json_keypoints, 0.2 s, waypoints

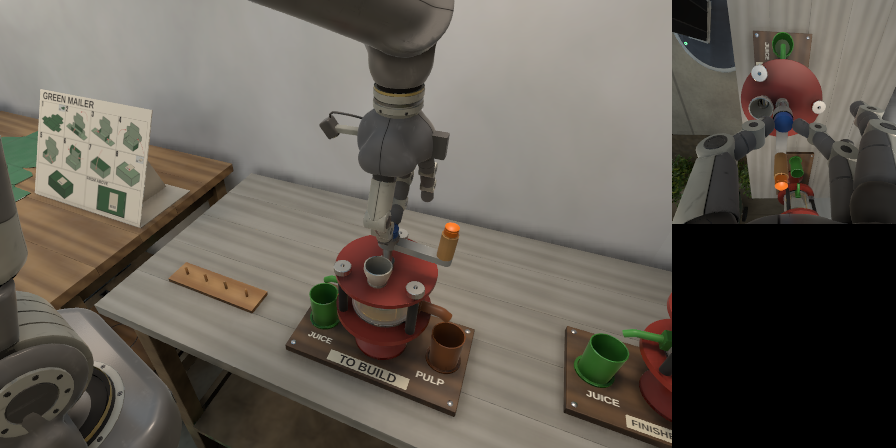R 505 -164 295, 3 1 -100, 97 24 3, 24, tips 0 -25 176, 30 95 176, 0 22 178, -30 95 176. Base. Camera 96 -404 658, 60 51 -61, 63 -78 -3
{"arm": {"points": [501.9, -164.5, 415.3, 484.3, -168.7, 294.7, 526.6, -158.3, 296.1], "thumb": [0.0, -25.0, 175.7], "index": [30.3, 94.8, 176.1], "middle": [0.0, 21.8, 178.0], "ring": [-30.3, 94.6, 176.1]}, "base": [0.0, 0.0, 0.000]}

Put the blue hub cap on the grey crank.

{"arm": {"points": [501.3, -164.3, 416.4, 481.7, -169.5, 295.7, 528.4, -157.6, 297.2], "thumb": [0.0, -28.0, 175.8], "middle": [0.0, 24.8, 178.0], "ring": [-30.3, 94.3, 176.3]}, "base": [0.1, 0.0, 0.000]}
